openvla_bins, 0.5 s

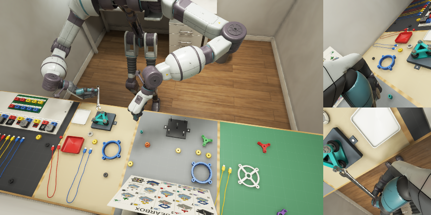R -430 -107 1105, 98 -13 13, -6 44 90, 0, tips 22 48 153, 30 69 155, 6 66 154. L -121 40 932, 5 52 85, 61 -69 38, 0, tips 30 -54 100, 26 -60 154, 8 -54 93. Base. Camera 984, -4 -52 -85

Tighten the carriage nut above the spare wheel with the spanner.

129 138 135 129 118 115 0 128 128 128 128 128 128 128 128 128 128 128 128 128 128 128 0 128 128 128 128 128 128 128 128 128 128 128 128
